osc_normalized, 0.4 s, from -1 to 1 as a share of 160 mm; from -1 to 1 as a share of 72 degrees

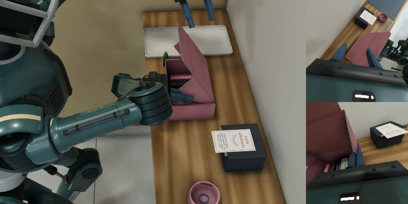R 511 -20 99, 95 -20 -24, -22 -98 -4, 1. L 575 120 274, 19 -62 -76, -96 -27 -3, 60. Base. Camera 239 -797 1007, 13 65 -75, 98 -20 0

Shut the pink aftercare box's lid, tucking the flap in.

[0.000, 0.000, 0.000, 0.000, 0.000, 0.000, 0.94, -0.091, -0.401, -0.074, 0.042, 0.020, -0.220, -0.09, 0.000, 0.000, 0.000]
